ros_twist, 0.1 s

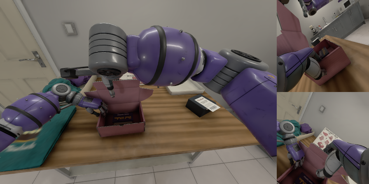R 513 54 256, 22 4 -97, 96 13 23, 52, tips 15 14 124, 21 82 125, 4 81 125, -12 80 121. L 554 145 52, 0 -27 -96, 7 96 -27, 3, tips 15 -38 123, 20 -56 125, 3 -56 125, -12 -56 122. Base. Camera 190 -11 463, 80 -11 -59, -13 -99 0

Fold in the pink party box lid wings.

right_twist: {linear: {x: -0.002, y: -0.005, z: -0.134}, angular: {x: 0.08, y: -0.58, z: -0.01}}
right_gripper: {position: 0.039}
right_thumb: {thumb_x: 0.000, thumb_y: 0.000, thumb_z: 0.000}
right_index: {index_x: 0.000, index_y: 0.000, index_z: 0.000}
right_middle: {middle_x: 0.000, middle_y: 0.000, middle_z: 0.000}
right_ring: {ring_x: 0.000, ring_y: 0.000, ring_z: 0.000}
left_twist: {linear: {x: 0.000, y: 0.000, z: 0.000}, angular: {x: 0.00, y: 0.00, z: 0.00}}
left_gripper: {position: 0.000}
left_thumb: {thumb_x: 0.000, thumb_y: 0.000, thumb_z: 0.000}
left_index: {index_x: 0.000, index_y: 0.000, index_z: 0.000}
left_middle: {middle_x: 0.000, middle_y: 0.000, middle_z: 0.000}
left_ring: {ring_x: 0.000, ring_y: 0.000, ring_z: 0.000}
cmd_vel: {linear: {x: 0.000, y: 0.000}, angular: {z: 0.00}}
